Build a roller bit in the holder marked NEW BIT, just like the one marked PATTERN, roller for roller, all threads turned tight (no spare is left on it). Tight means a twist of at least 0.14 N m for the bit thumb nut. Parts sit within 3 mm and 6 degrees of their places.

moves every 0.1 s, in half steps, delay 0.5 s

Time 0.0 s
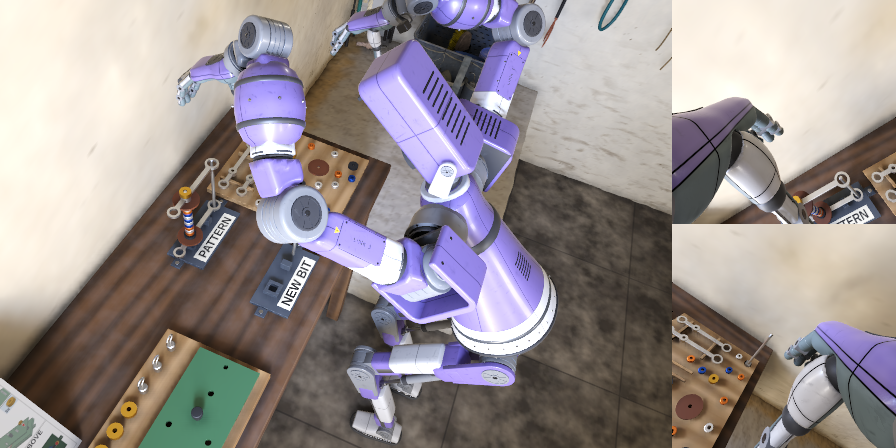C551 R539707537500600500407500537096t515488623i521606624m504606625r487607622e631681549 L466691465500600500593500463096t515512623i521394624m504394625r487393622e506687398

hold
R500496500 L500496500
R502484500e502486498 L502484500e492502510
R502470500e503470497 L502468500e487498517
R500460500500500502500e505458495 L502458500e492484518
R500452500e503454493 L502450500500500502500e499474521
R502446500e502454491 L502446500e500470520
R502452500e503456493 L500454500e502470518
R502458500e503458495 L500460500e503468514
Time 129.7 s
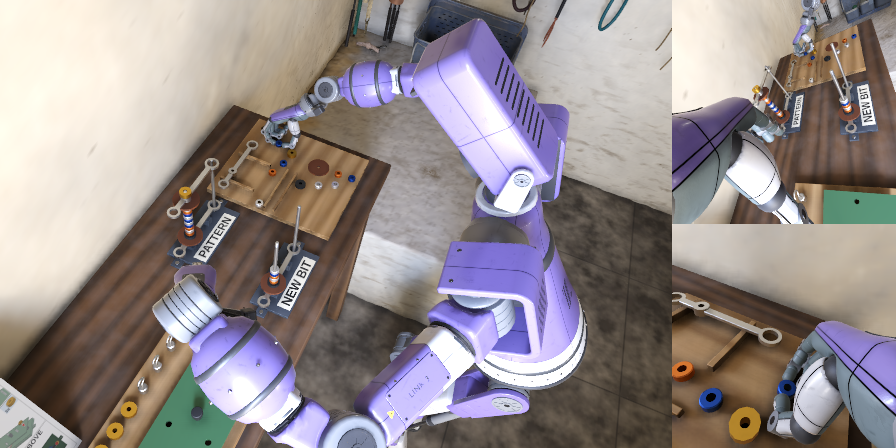C551 R496786536490593464404500528007t518530607i518561608m506543574r490540566e589711528 L473722370500600500515500401096t515512623i521394624m504394625r487393622e530703311

R498448466t500501500r500501498e513450513
R499440439500502500500
R499440420
R497440413
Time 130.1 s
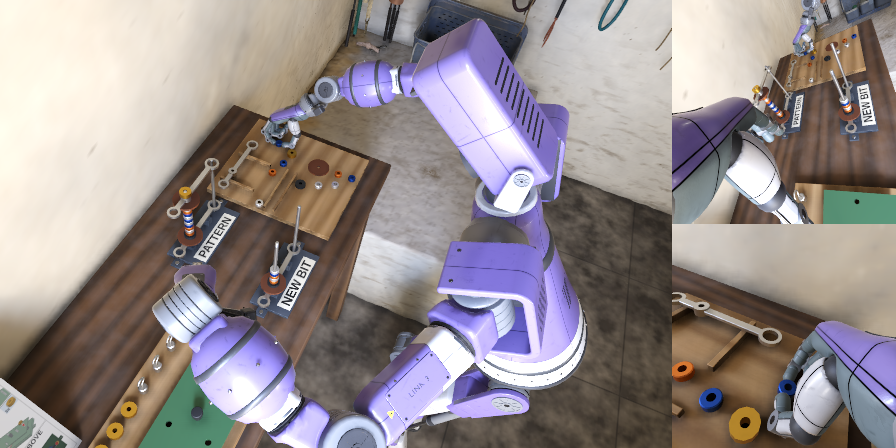C551 R496785536490593464404500528007t518531606i518561608m506544570r490540562e589710528 L473722370500600500515500401096t515512623i521394624m504394625r487393622e530703311

R496442411498502500500t500502499i501496498m500500499e498448500
R496442411e504470501
R496442411500504498500i501495498m500501498r500501499e502480500
R495442415t499502498m500501498r500501498e495480497
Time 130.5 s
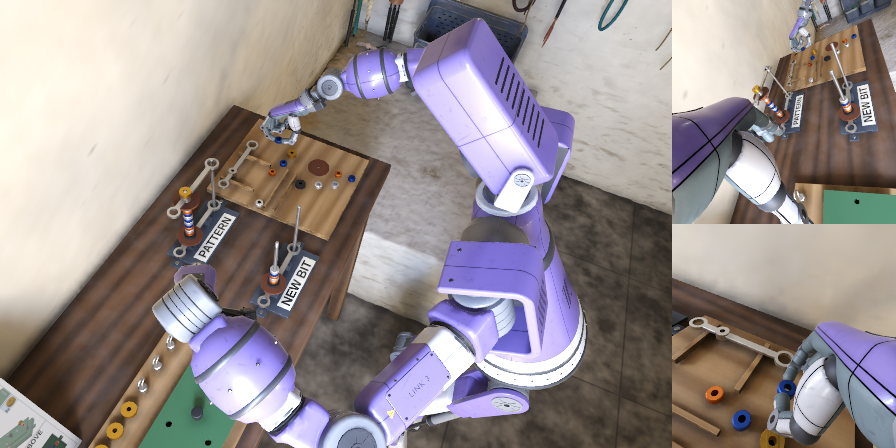C551 R496772524489593465404500529007t518531607i518561608m506543569r490541560e592697531 L473722370500600500515500401096t515512623i521394624m504394625r487393622e530703311

R494440411498502500500m500501498r500501498e482476492
R494442411498502500500m500500498
R497444413500502500500r500500499
R498444410500502500500
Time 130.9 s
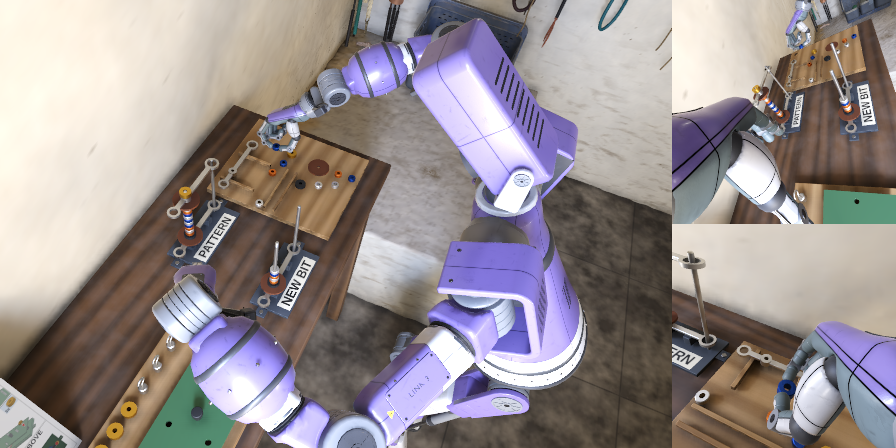C551 R495760505489593465405500531006t518531607i518561608m506544568r490541560e592688531 L473722370500600500515500401096t515512623i521394624m504394625r487393622e530703311

R501450405
R505460403500502498500e457472475
R512472399e452474470
R518480396500502500500t500501499e449480466
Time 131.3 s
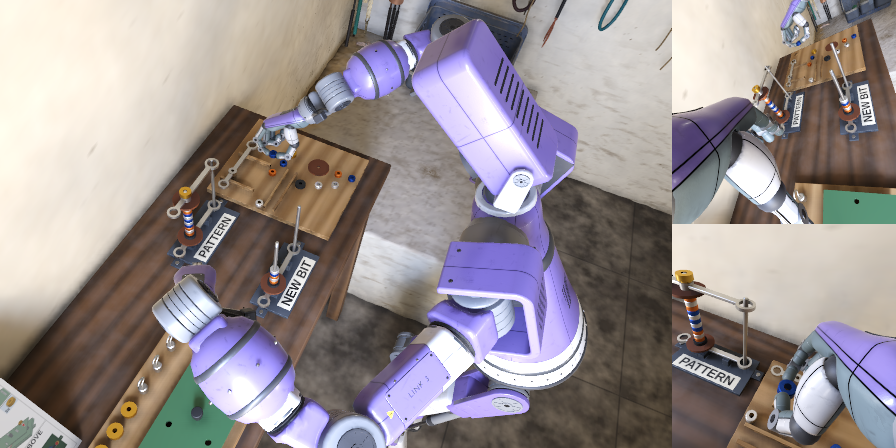C551 R494747485488593465405500533007t518531606i518561608m506544565r490542558e588683529 L473722370500600500515500401096t515512623i521394624m504394625r487393622e530703311

R522494397t500502499i501495497e447492465
R526498396498502500500e443490455
R528504397t499502499e439496448
R523502401500502500500e438496442
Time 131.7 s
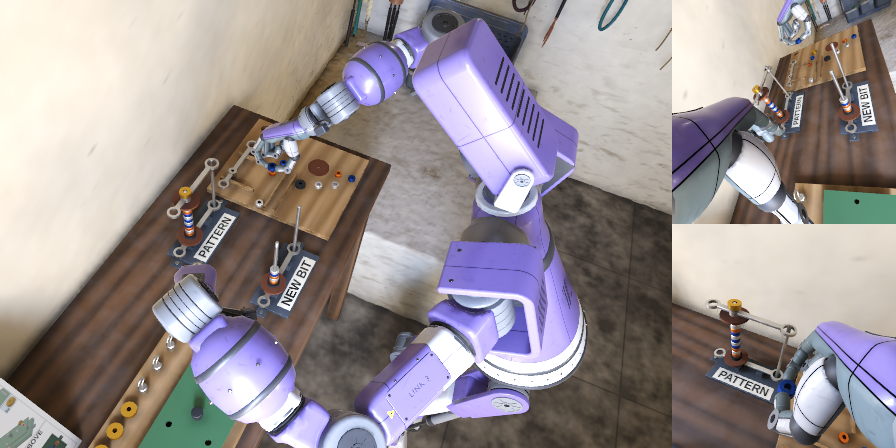C551 R495737464487593465406500534006t518531606i518561608m506544565r490542558e578678524 L473722370500600500515500401096t515512623i521394624m504394625r487393622e530703311

R514506407e439498436
R502508416e444500435
R493510434t499501499e457502446
R490508457i500496498m500500501r500500501
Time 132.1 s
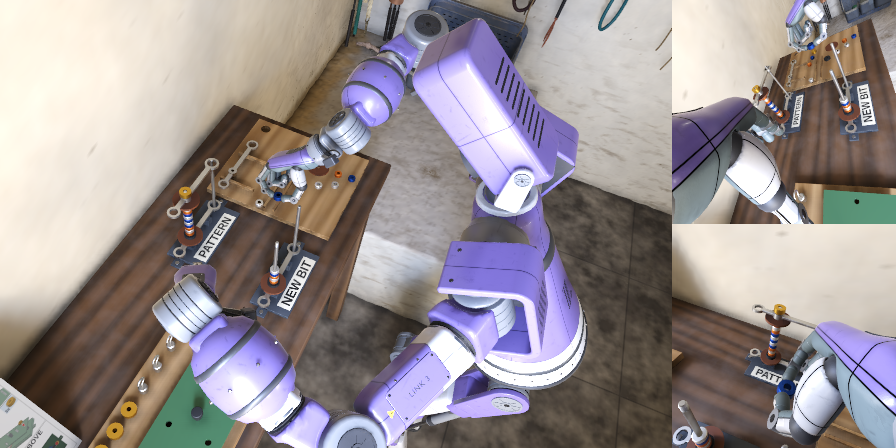C551 R500737441487593465407500536006t518531607i518561608m506544565r490542558e566676514 L473722370500600500515500401096t515512623i521394624m504394625r487393622e530703311

R494504481t499500499m500500502r500499502
R499502494i501496498
Rm500500502
hold
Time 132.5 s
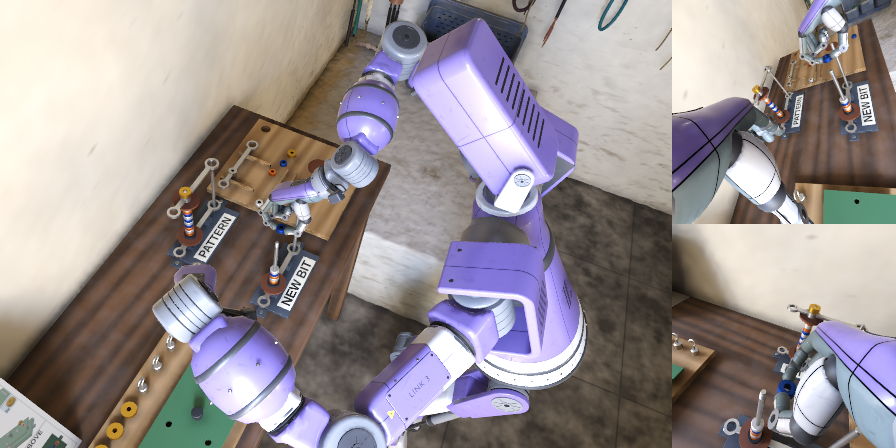C551 R501738423487593465407500536006t518531607i518561608m506544565r490542558e554676501 L473722370500600500515500401096t515512623i521394624m504394625r487393622e530703311

hold
R498502500
hold
R498504500
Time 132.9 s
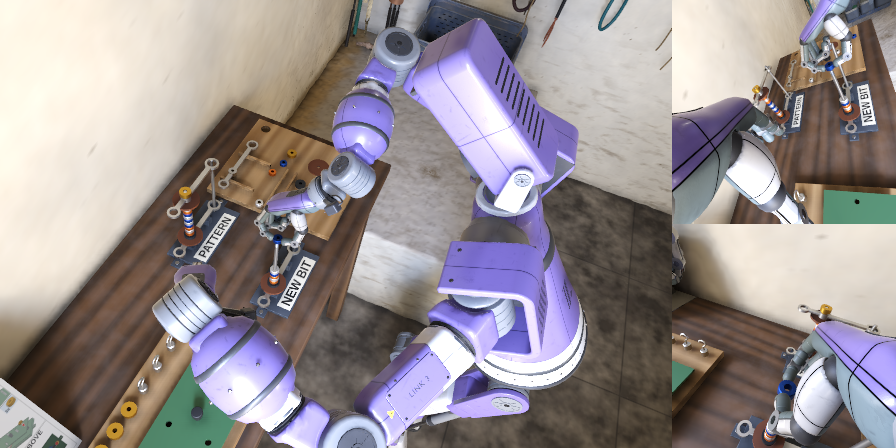C551 R501739420487593465407500536007t517530606i518560608m506544567r490541560e552676498 L473722370500600500515500401096t515512623i521394624m504394625r487393622e530703311

R500506500
R500510500
R500512500
hold
hold
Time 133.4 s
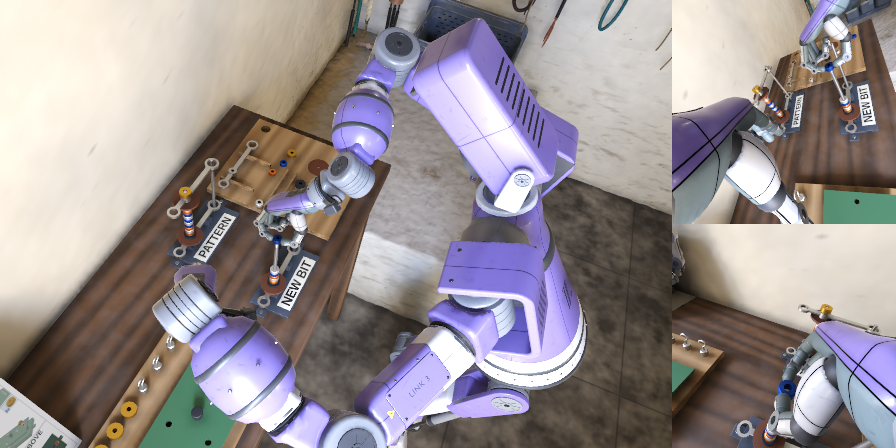C551 R500739420487593465407500536007t517530606i518560608m506544568r490541560e552677498 L473722370500600500515500401096t515512623i521394624m504394625r487393622e530703311

hold
R500516500
R500534500
R500554500
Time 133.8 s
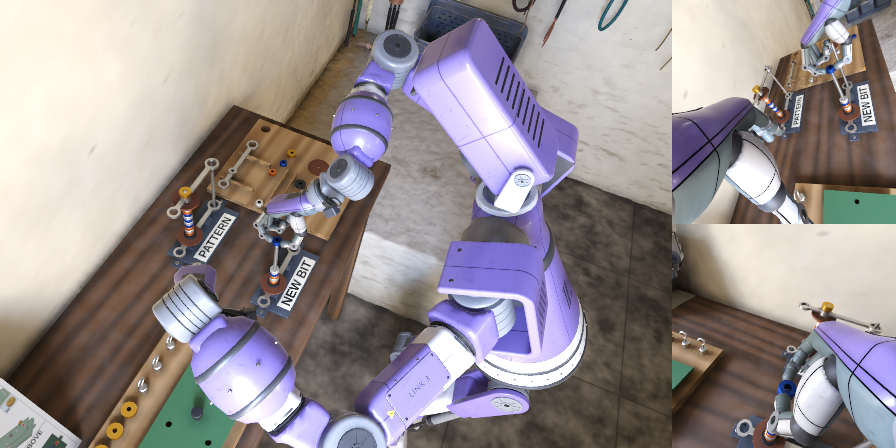C551 R500741421487593465407500536007t517530606i518560608m506544568r490541560e552678498 L473722370500600500515500401096t515512623i521394624m504394625r487393622e530703311

R500568500e490540494
R500576500e490544492
R500570500e492546494
R500554500e497538497
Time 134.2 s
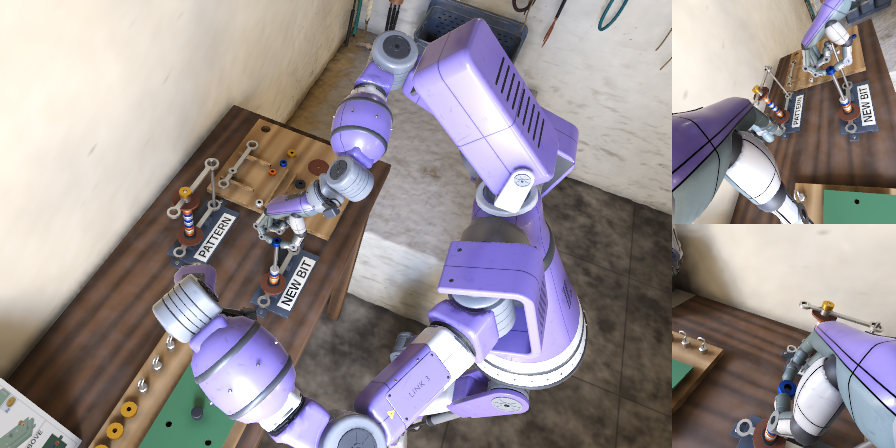C551 R500744420487593465407500536007t517530606i518560608m506544568r490541560e551681498 L473722370500600500515500401096t515512623i521394624m504394625r487393622e530703311

R500536500e497524495
R500516500
R502506500500502500500
hold
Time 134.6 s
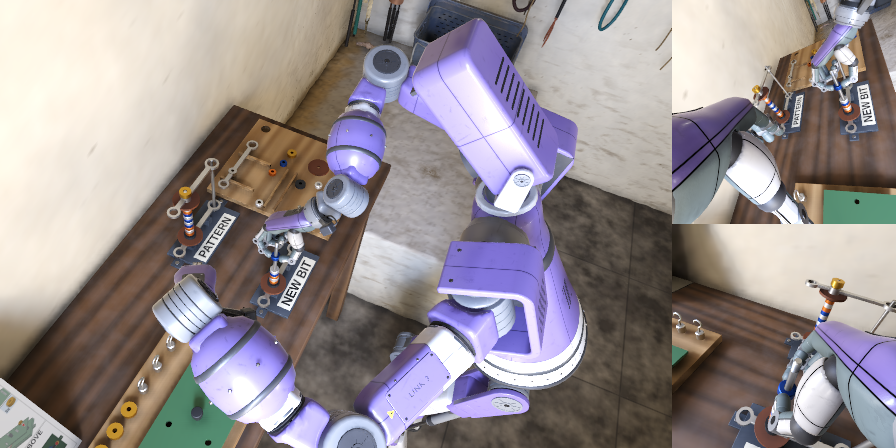C551 R500758421487593465407500536007t517530606i518560608m506544568r490541560e549691497 L473722370500600500515500401096t515512623i521394624m504394625r487393622e530703311

hold
Rt500501500i500498499r500500501
R498498500i500499500r500500501
R498496500t500499500i500501500r500500499
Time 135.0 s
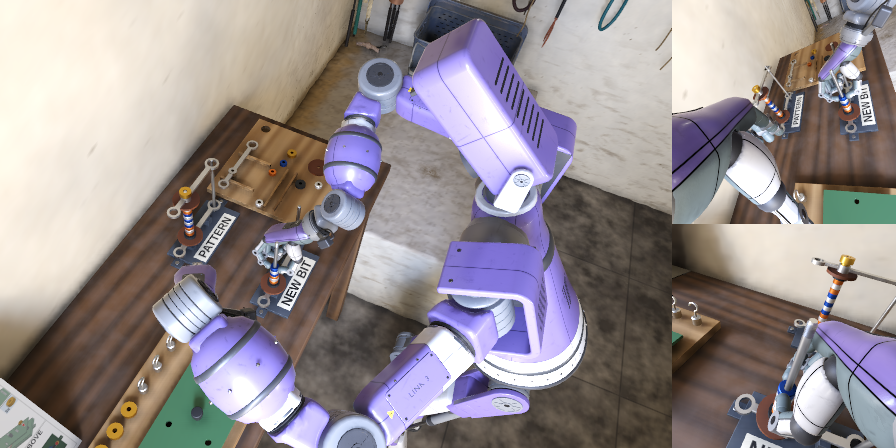C551 R500765420487593465407500536007t517530606i518560608m506544568r490541560e549694496 L473722370500600500515500401096t515512623i521394624m504394625r487393622e530703311

R500492500t500498500i500501500r500500499
R500476500t500497500i500502499
R500458500t500497500i500502499
R500432500t499495500i499507500m500500502r500500502e508450508
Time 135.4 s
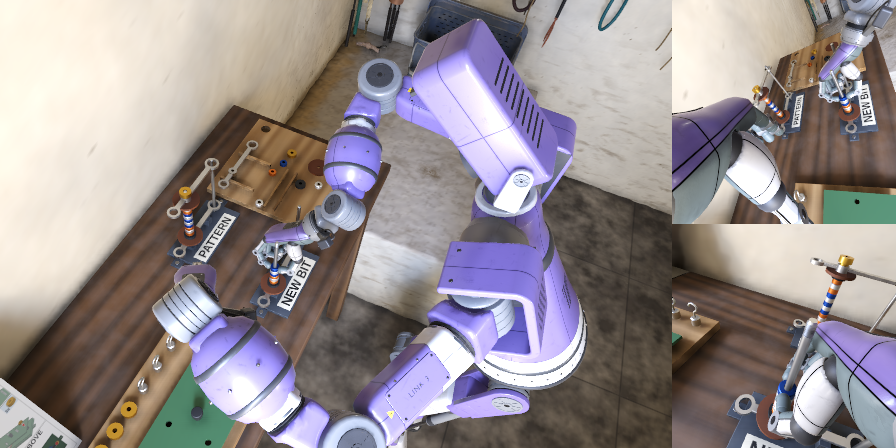C551 R500765420486593465407500537007t517530607i518561608m506544568r490541560e549694496 L473722370500600500515500401096t515512623i521394624m504394625r487393622e530703311

R500412500t500497499m500499504r500499504e510436506
R500400500t500499500m500499505r500499505e514432507
R503402505e519438512
R511424532500506500500m500500502r500500502e531450528
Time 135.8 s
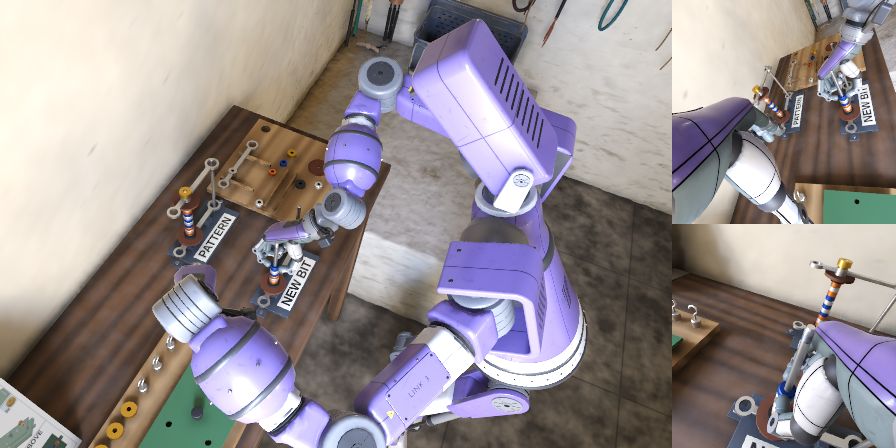C551 R500761420486593465407500537011t517528607i518562608m506544568r490541559e549691497 L473722370500600500515500401096t515512623i521394624m504394625r487393622e530703311

R522456563500512500500m500500501r500500502e544468550
R529480586500516500500m500500501r500500501e556484565
R532498597500518498500e560504567
R532506599500518500500e566508565
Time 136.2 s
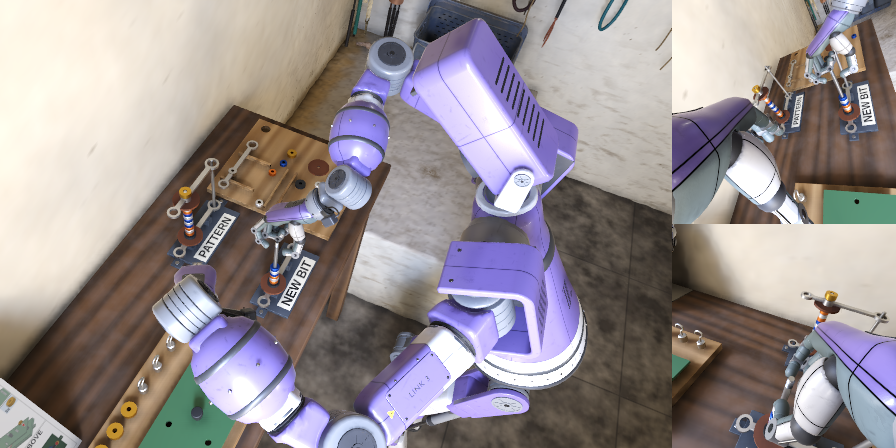C551 R500741421486593465407500537017t517524606i517569608m506543572r490540564e552677499 L473722370500600500515500401096t515512623i521394624m504394625r487393622e530703311

R535514601500518500500e571514562
R534520595500520500500e570518556
R533534591502522498500e564528549
R529552586502522498500e559536542
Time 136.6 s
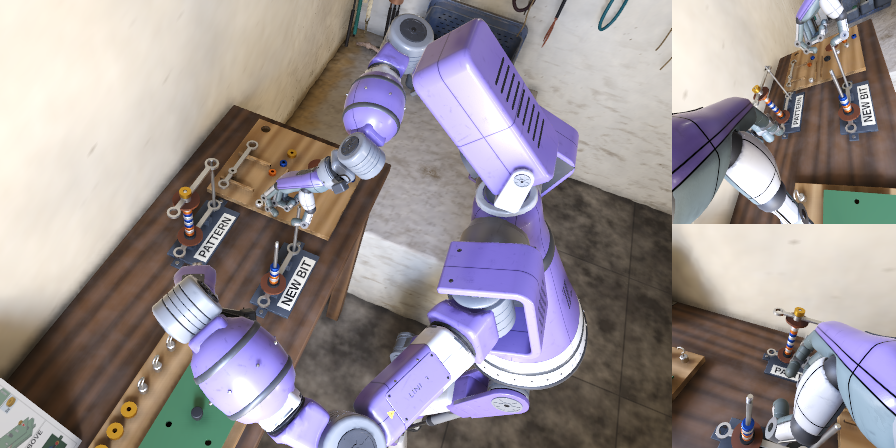C551 R505733435483593467411500545016t517525607i517569608m506543574r490540566e564673511 L473722370500600500515500401096t515512623i521394624m504394625r487393622e530703311

R527562582500522500500e555542535
R527568576500520500500e554544531
R526572572502520500500e546544523
R524572570502520500500e546538521
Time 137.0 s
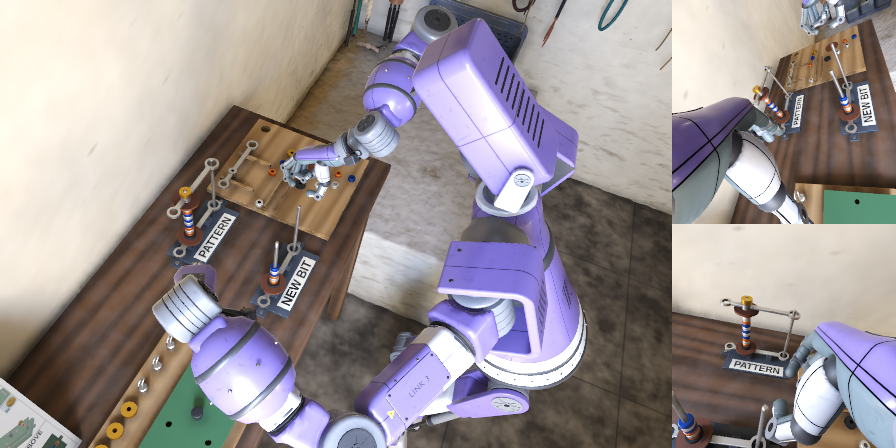C551 R513737457478592469419500558016t517525607i517569608m506543574r490540566e579677524 L473722370500600500515500401096t515512623i521394624m504394625r487393622e530703311

R524576572500522500500e545540517
R524574572500522500500e544540513
R524570570500520500500e541534509
R523568567500520500500e536534506
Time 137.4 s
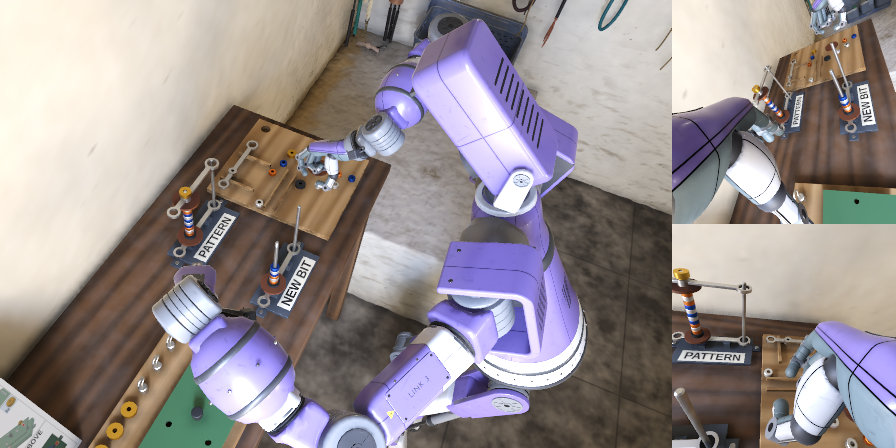C551 R519750475474593473429500570016t517525607i517569608m506543574r490540566e591687531 L473722370500600500515500401096t515512623i521394624m504394625r487393622e530703311

R522562563500518500500e533534503
R517548549502514500500
R512532534502510502500
R505516515
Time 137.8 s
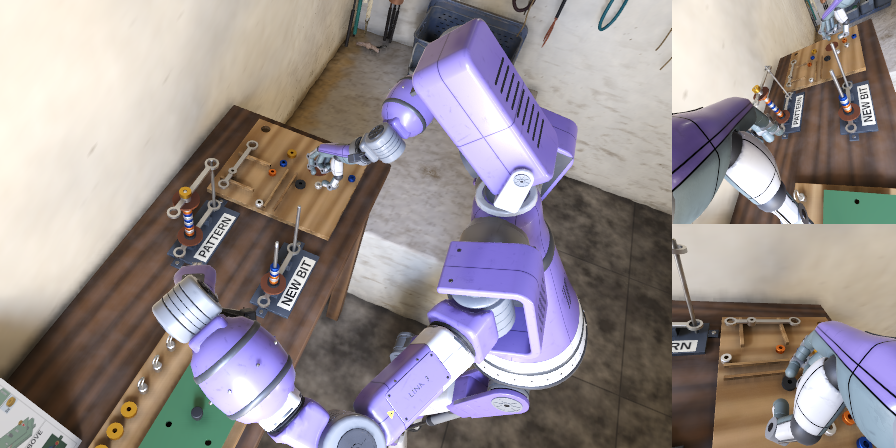C551 R524767490470593478441500581016t517525607i517569608m506543574r490540566e601695534 L473722370500600500515500401096t515512623i521394624m504394625r487393622e530703311

R501504504500502500500
hold
hold
R488510492
